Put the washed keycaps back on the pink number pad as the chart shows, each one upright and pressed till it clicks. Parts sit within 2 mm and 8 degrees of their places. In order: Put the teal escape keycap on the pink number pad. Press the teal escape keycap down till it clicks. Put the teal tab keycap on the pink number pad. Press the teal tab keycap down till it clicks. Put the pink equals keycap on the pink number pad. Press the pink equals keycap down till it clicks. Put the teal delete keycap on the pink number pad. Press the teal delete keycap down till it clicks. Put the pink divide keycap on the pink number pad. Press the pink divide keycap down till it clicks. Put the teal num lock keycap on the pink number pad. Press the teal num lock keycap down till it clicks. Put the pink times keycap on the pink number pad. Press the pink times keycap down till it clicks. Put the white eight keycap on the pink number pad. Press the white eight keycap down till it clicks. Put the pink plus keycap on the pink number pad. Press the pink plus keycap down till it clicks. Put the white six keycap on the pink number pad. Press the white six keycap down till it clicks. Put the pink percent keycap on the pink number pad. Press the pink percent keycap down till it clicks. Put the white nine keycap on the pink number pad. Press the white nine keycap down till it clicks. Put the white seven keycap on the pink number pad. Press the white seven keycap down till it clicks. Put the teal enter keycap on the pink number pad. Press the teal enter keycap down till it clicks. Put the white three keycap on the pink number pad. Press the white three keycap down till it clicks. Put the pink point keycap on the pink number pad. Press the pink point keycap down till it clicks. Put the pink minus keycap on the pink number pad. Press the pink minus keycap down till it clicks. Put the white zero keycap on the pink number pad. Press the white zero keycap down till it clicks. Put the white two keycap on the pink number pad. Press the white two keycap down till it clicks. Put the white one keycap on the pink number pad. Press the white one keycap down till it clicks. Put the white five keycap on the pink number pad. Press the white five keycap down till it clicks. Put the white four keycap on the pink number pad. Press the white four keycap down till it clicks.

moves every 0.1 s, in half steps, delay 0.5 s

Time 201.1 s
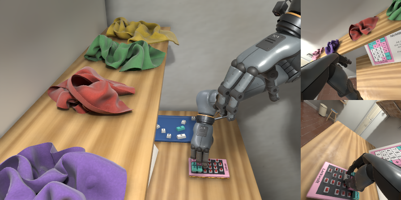C528 R541666446500600500462500407002t516533624i525560625m506544572r487540564e628602501 L544564370501600500595499532096t517513622i529394623m506393625r482393621e609526298

Rt500497500i500504500
Rt500497500i500504500m500500501r500500501
Ri500502499m500500502r500500502
Rm500500502
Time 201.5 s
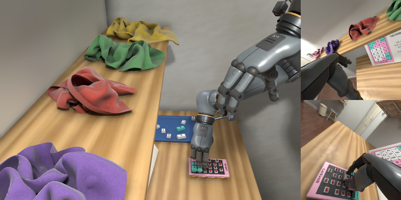C528 R541666445500600500462500407004t516531624i525560626m506544572r487540564e628602501 L544564370501600500595499532096t517513622i529394623m506393625r482393621e609526298

Rt501500500m500500502
hold
R500498500
R500492500494500501500
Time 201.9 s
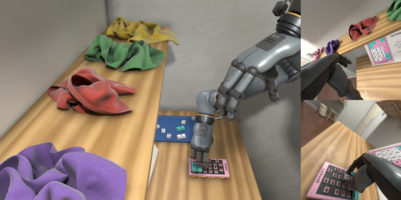C528 R541666446500600500462500407010t516528624i525565625m506544573r487540565e628602501 L544564370501600500595499532096t517513622i529394623m506393625r482393621e609526298

R500480500486500501500
R499478496476500503500
R498486484468498503500
R496498482472500502500
R496510491486500501500
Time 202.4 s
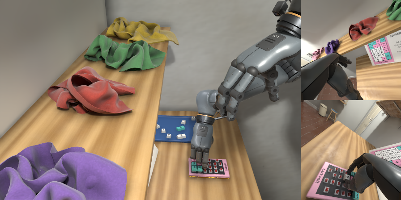C528 R541665445500600500462500407010t517528624i525565625m506544575r487540566e628602501 L544564370501600500595499532096t517513622i529394623m506393625r482393621e609526298

R499522496496500501500
R500530498
R502532500
Rt498499500
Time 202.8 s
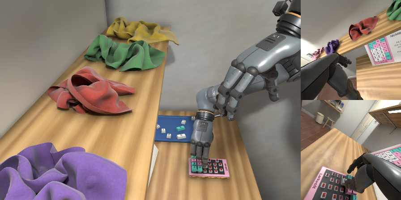C528 R540662443498598481463482409010t517528624i525565625m506544575r487540566e630602501 L544564370501600500595499532096t517513622i529394623m506393625r482393621e609526298

Rt498497500
R499528494 L489504498
Rt498495501
R501514496t497495502
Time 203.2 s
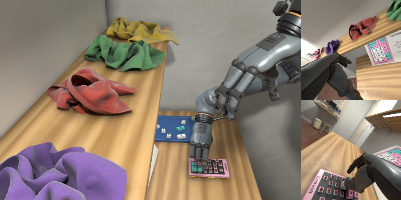C528 R540664442497597478463478410008t518530623i525565625m506544575r487540566e629603500 L545564370500600500595500532096t517513622i529394623m506393625r482393621e609526298

R501490496t497495502
R498476502500504500500t498494502
R495478515502512502500
R492484537504524501500t500501500
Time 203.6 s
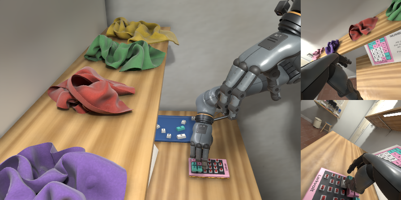C528 R540664443497598478463479410007t518531622i525565625m506544575r487540566e629603500 L545564370500600500595500532096t517513622i529394623m506393625r482393621e609526298

R487488562508542498500t501503499e538500496 L505498503
R474492586513558495500e543504489
R461494603517570492500e532512479
R451498613518578488500e515522466
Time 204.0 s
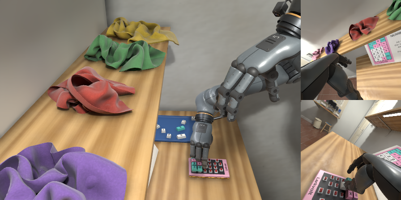C528 R539661443498598479461480410012t516525624i525565625m506544575r487540566e631602501 L543565369501600500595499532096t517513622i529394623m506393625r482393621e609527298

R443500615517580486500e490530455
R437502612512580489500 L500500498
R432506609507582494500
R424510603504582499500
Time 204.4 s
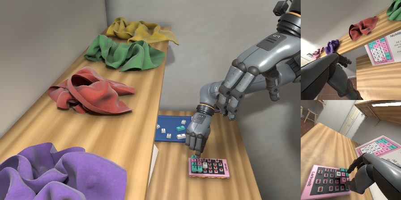C528 R535659458494599488432487427010t516528623i525565625m506544575r487540566e638603499 L544564370501600500595499532096t517513622i529394623m506393625r482393621e609526298

R414514591502580500500 L500500500
R411518571502574500500
R417520549504566501500
R435518531504550501500
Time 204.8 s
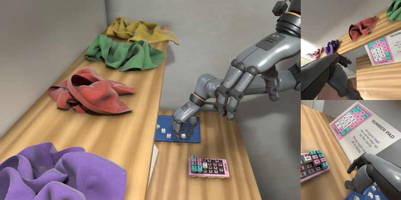C528 R521660486501600499401500485010t516528623i525565625m506544575r487540566e633609490 L544564370501600500595499532096t517513622i529394623m506393625r482393621e609526298

R458512515504532501500
R479508507502518502500
R492504502
hold
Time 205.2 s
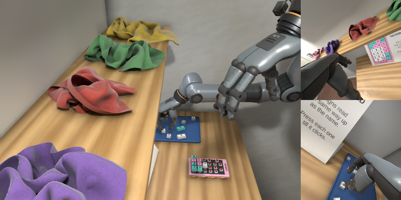C528 R505663501501600498406501533010t516528623i525565625m506544575r487540566e613613478 L544564370501600500595499532096t517513622i529394623m506393625r482393621e609526298

hold
hold
R493508497
R489518496
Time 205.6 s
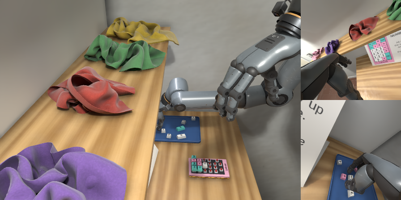C528 R497666504500600499415501552010t516528623i525565625m506544575r487540566e605612474 L544564370501600500595499532096t517513622i529394623m506393625r482393621e609526298

R491524498
R496524499
R500516500
hold
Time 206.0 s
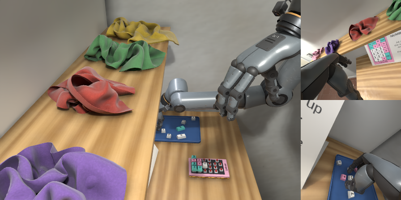C528 R497667504500600500415500552010t516528623i525565625m506544575r487540566e605612474 L544564370501600500595499532096t517513622i529394623m506393625r482393621e609526298

hold
Rt501501500i500498500
Rt500503500i499496500
hold
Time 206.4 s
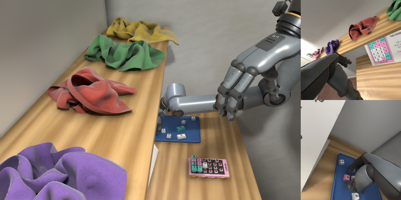C528 R495671504500600500415500552010t516528623i525565625m506544575r487540566e603611473 L544564370501600500595499532096t517513622i529394623m506393625r482393621e609526298

Rt500503500i500496500
Rt500503500i499496500
Rt500503500i499495500
Rt500501500i500499500
Ri500498499m500500499
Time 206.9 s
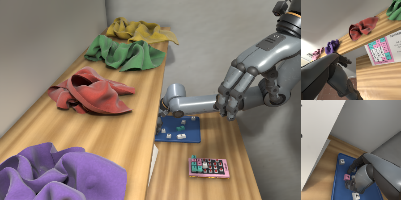C528 R495671504500600500415500552007t517530623i525562625m506544575r487540566e603611473 L544564370501600500595499532096t517513622i529394623m506393625r482393621e609526298

Ri500499499m500500498r500500499
Rt501502499i500497499r500500498
Rt501503500m500500498
hold
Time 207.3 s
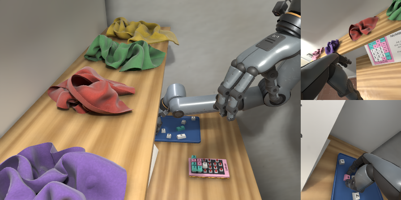C528 R495671504500600500415500552003t516532623i525558625m506544575r487540566e603611473 L544564370501600500595499532096t517513622i529394623m506393625r482393621e609526298

R500498500
R500488500
R500478500
R506476499500494500500
R518480496500484500500
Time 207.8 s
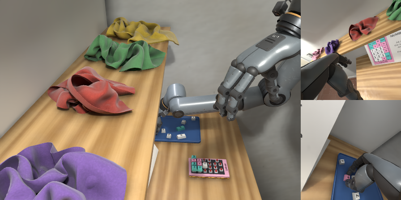C528 R495671504500600500415500552003t517532624i525558625m506544572r487540564e603611473 L544564370501600500595499532096t517513622i529394623m506393625r482393621e609526298

R536480488500466500500
R558478477500450500500
R579478460500436498500
R592478443500424498500
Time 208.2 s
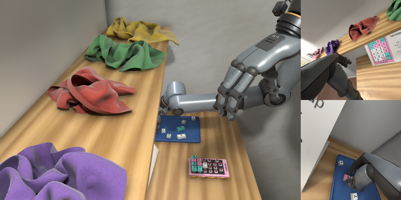C528 R496668504500600500414500551003t517532624i525558625m506544572r487540564e604611474 L544564370501600500595499532096t517513622i529394623m506393625r482393621e609526298

R592484426498418500500
R588490415498418498500
R583494410498418498500
R578498409498416498500
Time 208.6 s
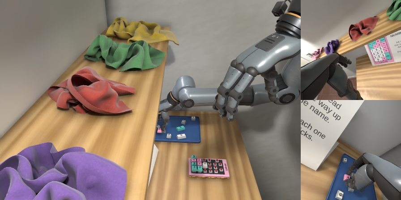C528 R507663499500600501402500519003t517532624i525558625m506544572r487540564e619612482 L544564370501600500595499532096t517513622i529394623m506393625r482393621e609526298

R575500405498416498500
R571502406497420497500
R561504417498430498500
R550508430500440498500
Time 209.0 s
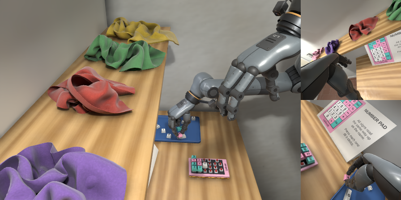C528 R526660481499600501408500460003t517532624i525558625m506544572r487540564e636606495 L544564370501600500595499532096t517513622i529394623m506393625r482393621e609526298

R534508449500458498500
R518506469498474498500
R507504486498488498500
hold
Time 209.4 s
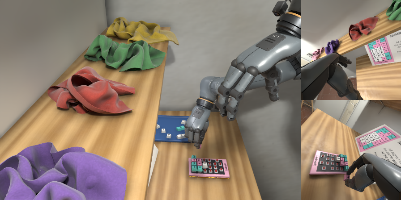C528 R541661462499600501445500416003t517532624i525558625m506544572r487540564e637599504 L544564370501600500595499532096t517513622i529394623m506393625r482393621e609526298

hold
R500506500
R500514500
R500516500
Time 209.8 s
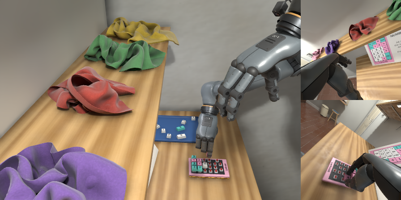C528 R546662454500600500465500406003t517532624i525558625m506544572r487540564e634598506 L544564370501600500595499532096t517513622i529394623m506393625r482393621e609526298

R500514500
R502508500
hold
hold
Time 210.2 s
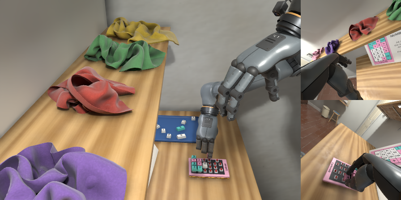C528 R546664454500600500465500406003t517532624i525558625m506544572r487540564e634598506 L544564370501600500595499532096t517513622i529394623m506393625r482393621e609526298

R500500500
Rt500502500i500498500
Rt500501500i500499500
Rt500499500i500501500
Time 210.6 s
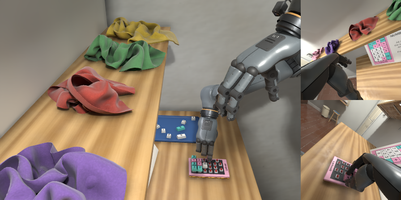C528 R547665454500600500465500406003t517532624i524558625m506544572r487540564e634598505 L544564370501600500595499532096t517513622i529394623m506393625r482393621e609526298

R500500500
Rt500498500i500502500
Rt500497500i500503500
Rt500496500i500505500
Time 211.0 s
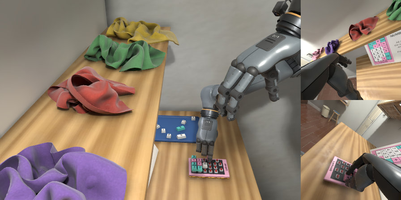C528 R547665454500600500465500406003t516532624i525558625m506544572r487540564e634598505 L544564370501600500595499532096t517513622i529394623m506393625r482393621e609526298

Rt500498500m500500502r500500501
Rr500500502
Rm500500502
hold
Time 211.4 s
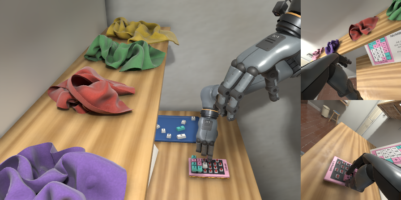C528 R547666454500600500465500406006t516530624i525561625m506544572r487540564e634598505 L544564370501600500595499532096t517513622i529394623m506393625r482393621e609526298

Rm500500501
R500496500
R500488500490500502500
R500480500480500502500e512502497
R498484490472498502500
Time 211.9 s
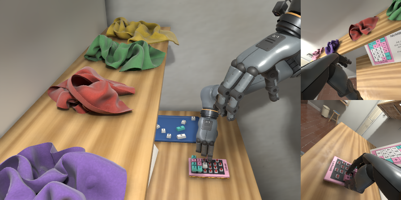C528 R547666454500600500465500406010t516527624i525564625m506544574r487540566e634598505 L544564370501600500595499532096t517513622i529394623m506393625r482393621e609526298

R496492482468498503500
R495504487478500501500
R497514495
R500526498
R502532500
